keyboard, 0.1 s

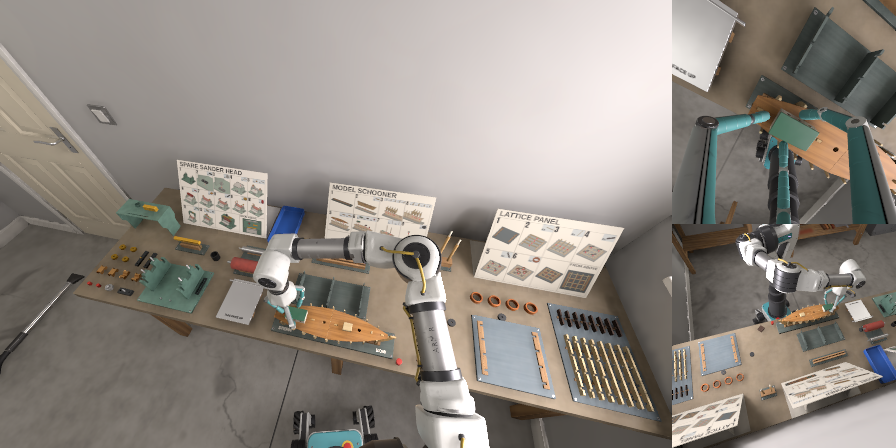R -153 911 341, 4 100 0, 98 -4 -21, 53, tips 0 -31 198, 29 16 199, -30 16 199. Camera 1029, 0 78 62, 100 0 0

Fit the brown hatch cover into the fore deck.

> d1 r6 z4 thumb 0 1 0 index -1 -1 0 middle 1 -1 0
